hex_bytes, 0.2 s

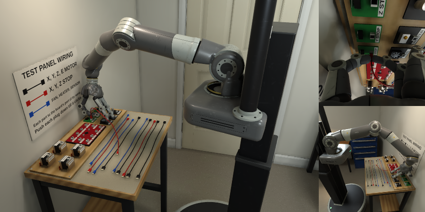R -370 657 1182, -8 96 -27, 96 0 -27, 3, tips 0 -15 158, 30 112 168, 0 11 160, -30 108 170. Base. Camera 694, 0 45 89, 100 1 0

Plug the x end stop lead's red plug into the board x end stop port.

8067F9814800800800FFF8008137FB8007F580C8007E37EB8007EB80B800800800
